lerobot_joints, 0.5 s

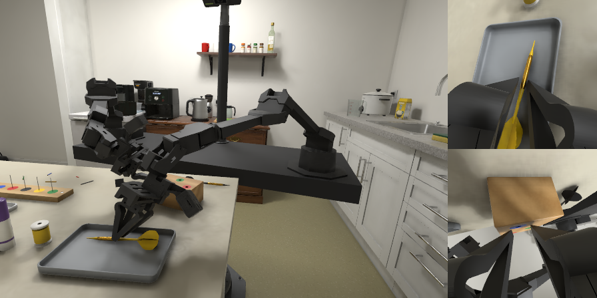R joints 39 57 48 64 62 -93, 460 59 69, -23 83 -50, -96 -27 0, 26. L joints 33 61 38 4 46 126, 647 85 19, 45 -34 -82, -89 -17 -42, 13. Camera 962 388 303, -92 -29 -26, -31 95 3
{"right_j1.pos": 38.7, "right_j2.pos": 57.2, "right_j3.pos": 48.4, "right_j4.pos": 63.7, "right_j5.pos": 62.2, "right_j6.pos": -92.9, "right_grip.pos": 39, "left_j1.pos": 32.5, "left_j2.pos": 60.9, "left_j3.pos": 38.3, "left_j4.pos": 3.5, "left_j5.pos": 46.3, "left_j6.pos": 125.8, "left_grip.pos": 19}

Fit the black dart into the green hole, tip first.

{"right_j1.pos": 38.7, "right_j2.pos": 57.2, "right_j3.pos": 48.4, "right_j4.pos": 63.7, "right_j5.pos": 62.2, "right_j6.pos": -92.9, "right_grip.pos": 40, "left_j1.pos": 34.4, "left_j2.pos": 49.0, "left_j3.pos": 52.3, "left_j4.pos": 2.5, "left_j5.pos": 45.0, "left_j6.pos": 127.0, "left_grip.pos": 48}
